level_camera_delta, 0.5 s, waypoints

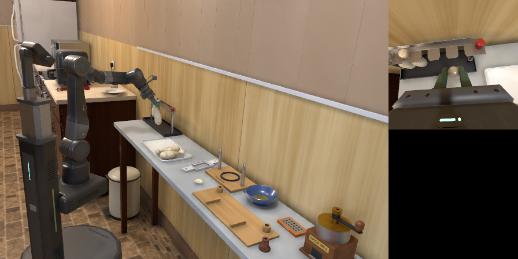R -205 510 2013, 54 80 27, 45 0 -89, 27. Base. Camera 691, 2 31 95, 100 -6 0

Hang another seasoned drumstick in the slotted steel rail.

R473500581500497500499
